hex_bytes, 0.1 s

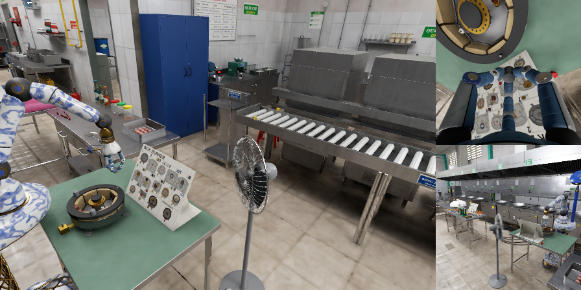R -501 670 1075, 6 100 -2, 28 1 96, 18, tips 0 -16 146, 16 9 146, -15 9 146. Base. Camera 880, 1 44 90, 100 -3 0

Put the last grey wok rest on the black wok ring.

7F37CB898800800800F9F800800800800800800800800800800800800
